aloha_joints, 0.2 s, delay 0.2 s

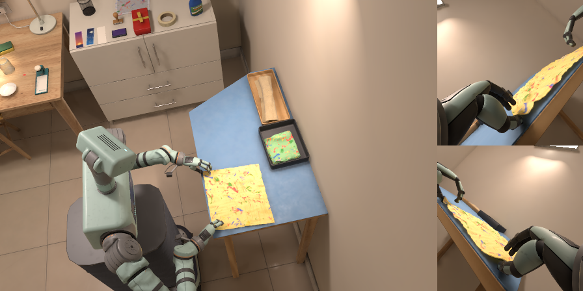R joints 50 66 -89 136 -26 -64 130, 397 -99 23, 48 43 -76, 72 31 63, 22, tips 12 22 105, 18 56 105, 3 57 106. L joints -15 14 -8 137 38 -42 3, 396 165 22, 56 -31 -77, -75 21 -63, 22, tips 13 -22 104, 18 -57 105, 3 -56 105. Torso joints 223. Base. Camera 434 -700 1616, 2 53 -85, 98 -18 -9
[-0.259, 0.241, -0.141, 2.392, 0.659, -0.737, 0.050, 0.27, 0.013, -0.022, 0.104, 0.018, -0.057, 0.105, 0.003, -0.056, 0.105, 0.881, 1.160, -1.547, 2.381, -0.448, -1.120, 2.275, 0.27, 0.012, 0.022, 0.105, 0.018, 0.056, 0.105, 0.003, 0.057, 0.106, 0.223, 0.000, 0.000, 0.000]

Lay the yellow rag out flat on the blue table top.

[-0.271, 0.244, -0.142, 2.403, 0.659, -0.735, 0.048, 0.27, 0.013, -0.022, 0.104, 0.018, -0.056, 0.105, 0.003, -0.056, 0.105, 0.880, 1.161, -1.556, 2.389, -0.451, -1.131, 2.279, 0.26, 0.013, 0.023, 0.105, 0.018, 0.056, 0.105, 0.003, 0.057, 0.106, 0.223, 0.000, 0.000, 0.000]
